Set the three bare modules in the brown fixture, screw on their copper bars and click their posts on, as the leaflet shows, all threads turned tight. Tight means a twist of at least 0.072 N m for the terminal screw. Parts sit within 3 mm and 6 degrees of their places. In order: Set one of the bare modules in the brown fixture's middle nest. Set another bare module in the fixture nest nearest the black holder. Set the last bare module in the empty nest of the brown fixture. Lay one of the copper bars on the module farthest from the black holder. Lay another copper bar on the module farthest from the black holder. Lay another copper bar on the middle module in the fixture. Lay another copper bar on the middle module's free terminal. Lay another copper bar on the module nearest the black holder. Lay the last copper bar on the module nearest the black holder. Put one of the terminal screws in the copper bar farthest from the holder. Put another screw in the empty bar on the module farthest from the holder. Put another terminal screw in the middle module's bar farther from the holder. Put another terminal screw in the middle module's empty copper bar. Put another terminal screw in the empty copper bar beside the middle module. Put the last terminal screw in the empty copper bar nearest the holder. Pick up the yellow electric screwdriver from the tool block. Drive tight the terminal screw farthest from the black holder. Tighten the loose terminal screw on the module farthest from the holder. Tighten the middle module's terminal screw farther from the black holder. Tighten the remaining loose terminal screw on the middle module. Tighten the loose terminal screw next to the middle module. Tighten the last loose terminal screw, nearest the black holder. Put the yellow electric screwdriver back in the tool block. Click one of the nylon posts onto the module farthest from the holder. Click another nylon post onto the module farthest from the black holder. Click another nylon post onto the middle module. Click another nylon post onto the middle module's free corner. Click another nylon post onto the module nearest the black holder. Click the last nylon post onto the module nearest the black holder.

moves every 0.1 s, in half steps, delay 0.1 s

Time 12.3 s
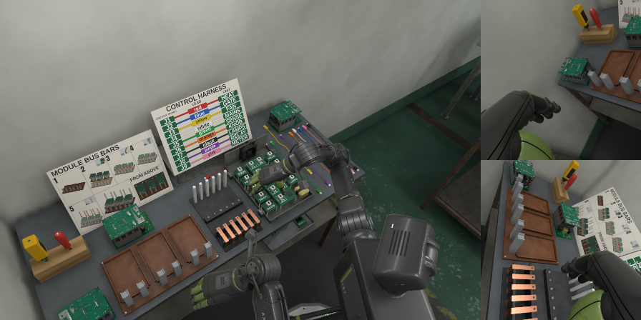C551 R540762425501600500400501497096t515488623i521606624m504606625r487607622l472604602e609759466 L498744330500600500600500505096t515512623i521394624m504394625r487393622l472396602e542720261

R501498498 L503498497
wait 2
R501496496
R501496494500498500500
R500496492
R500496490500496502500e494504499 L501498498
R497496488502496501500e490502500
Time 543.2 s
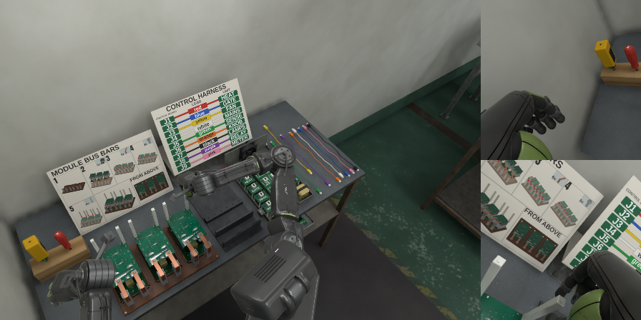C551 R465783436497600504445495583010t515529625i515564626m507543574r490540566l479539559e551740445 L407740329500600500599500487065t515494624i521413625m504413625r487413622l472410609e448715254

hold
Rt500506500i501493500
hold
Rt500506500i501492500
Rt500506499i500497499
Rt500505500
Rt500503499i501493498
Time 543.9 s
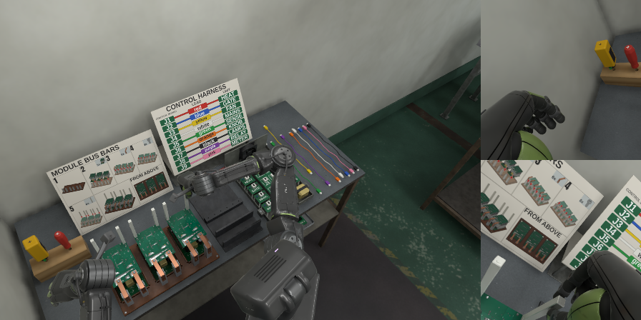C551 R465783436497600504445495583000t515536625i516559626m507543574r490540566l479539559e551740445 L407740329500600500599500487065t515494624i521413625m504413625r487413622l472410609e448715254

Rt501508497i502487496m500500498r500500499l500500499
Rt501513495i503481494m500500497r500500497l501500497
Rt502515494i504480493m500500497
R503494495m500500497r500500497
R503492495m500500497r500500497l501500498
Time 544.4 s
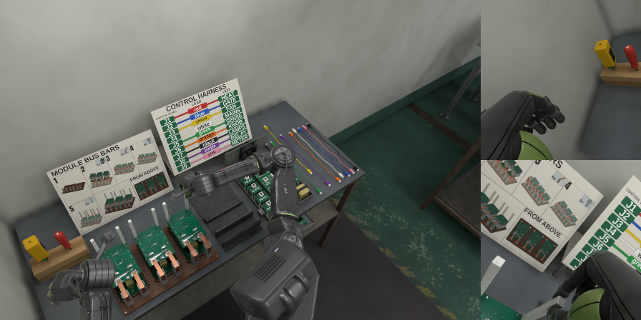C551 R465783436497600504445495583000t516537624i517557626m507543571r490540563l479539557e551740445 L407740329500600500599500487065t515494624i521413625m504413625r487413622l472410609e448715253

R501492496t500515495m500500497l500500498
R499490494500498502500m500500497r500500497l500500498
Rm500500497r500500497l500500498
hold
Rt500516494m500500497r500501498l500501498
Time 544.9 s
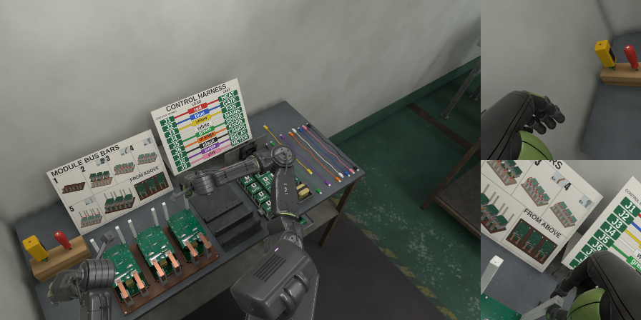C551 R465783436497600505445494583000t517537624i520557627m507544567r490540559l479539554e551740445 L407740329500600500599500487065t515494624i521413625m504413625r487413622l472410609e448715253

hold
Rt500512496i499485494
R501496496t500504499i499495499m500500501r500499500l500499500
R501500496t500499500i501501500m500500502r500499501l500499501
Rt500497500i501503500
Rt500495500i501504499
Rt500491500i499509499m500500504r500500503l500500502
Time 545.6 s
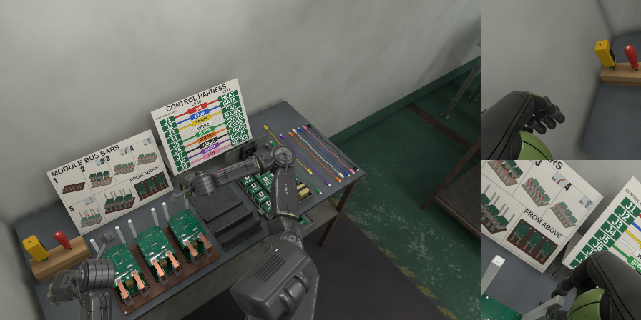C551 R465783435496600505444494583002t516535625i519560627m507544566r491539559l478539553e551741445 L407740329500600500599500487065t515494624i521413625m504413625r487413622l472410609e448715253

Rt499494500i498508499m500500506r500500503
Ri497504499m500500506r500500503l500501504
Ri497499500m499500504r500500502l500500503
Ri498498500m499500503r500500502l500500503
R503498497r500500502
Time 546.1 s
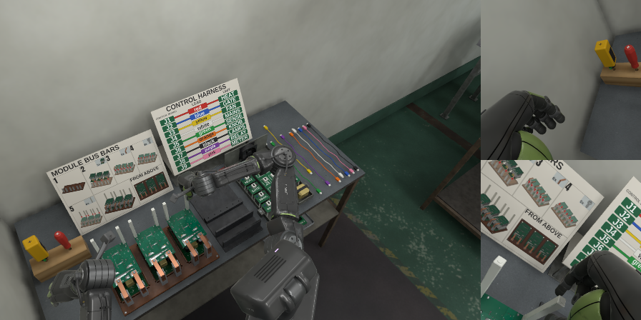C551 R465783435496600504444494583012t516528625i516567625m507543572r491539562l478540557e551741445 L407740329500600500599500487065t515494624i521413625m504413625r487413622l472410609e448715254

Rr500500502l501500502
R501498498
Rr500500502
Rr499501501
R501492498
R501482498r500501501
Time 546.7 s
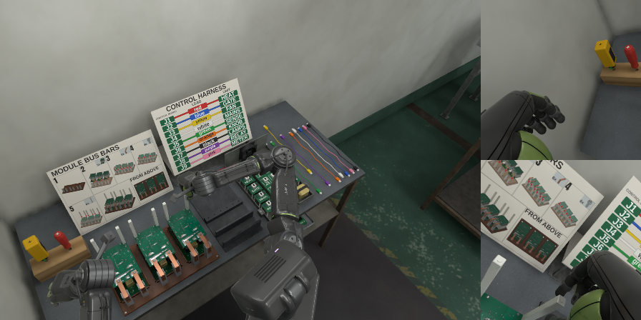C551 R465783435496600504444494583012t516528625i515566626m506543574r490540565l479539559e552741445 L407740329500600500599500487065t515494624i521413625m504413625r487413622l472410609e448715254

R501464498
R501448498
R506436490t499488500i499511500
R514430480t499477500i499523500
R528440461501500498500t500466500i500533500
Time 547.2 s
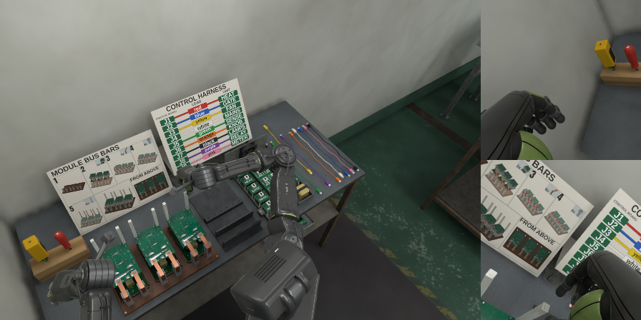C551 R466771435496600504444494583019t515523625i515571626m506543574r490540566l479539559e551738445 L407740329500600500599500487065t515494624i521413625m504413625r487413622l472410609e448715254

R542460436t500471499i500527499e499476496
R550476424t501480498i501518497e501478496
R551482428t500491498e501480496
R540486443
R526490461
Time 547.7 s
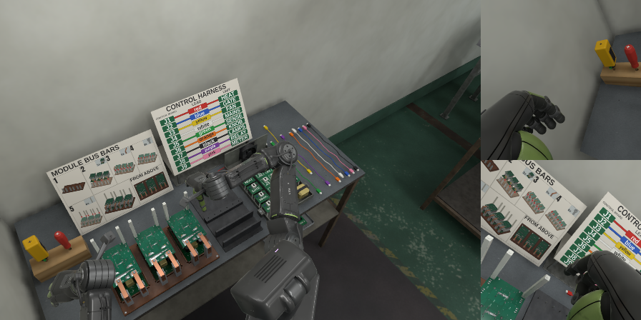C551 R478762418496600506444493583072t515488623i515606624m506543574r490540566l479539559e551732443 L408740329500600500599500487065t515494624i521413625m504413625r487413622l472410609e448715254

R513494478
R506496490
hold
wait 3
R501498496
R501498494
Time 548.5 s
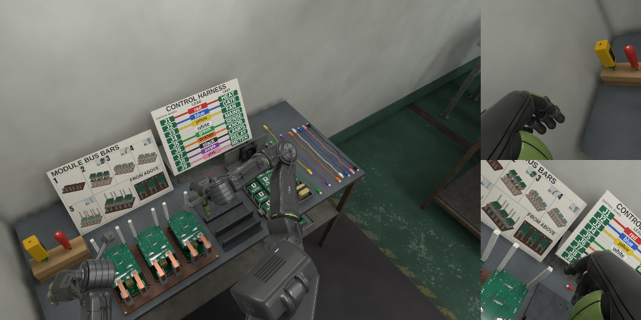C551 R480762415497600505444494583072t515487623i515606624m506543574r490540566l479539559e550731443 L407740329500600500599500487065t515494624i521413625m504413625r487413622l472410609e448715254

hold
hold
hold
hold
hold
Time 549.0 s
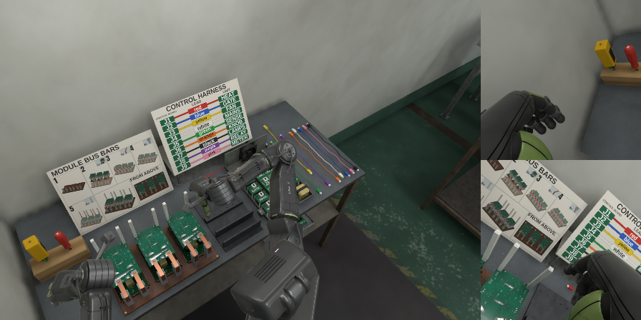C551 R480762415497600505444494583072t515487623i515606624m506543574r490540566l479539559e550731443 L407740329500600500599500487065t515494624i521413625m504413625r487413622l472410609e448715254

hold
hold
hold
hold
hold
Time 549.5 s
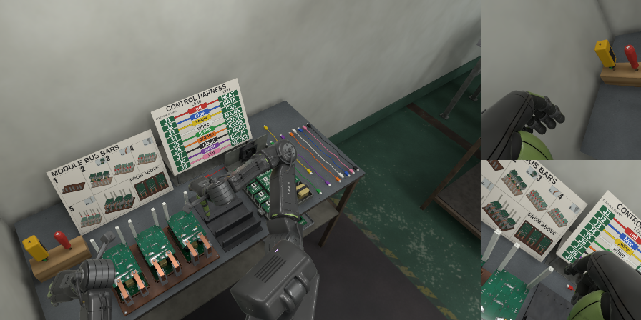C551 R480762415497600505444494583072t515487623i515606624m506543574r490540566l479539559e550731443 L407740329500600500599500487065t515494624i521413625m504413625r487413622l472410609e448715254

done
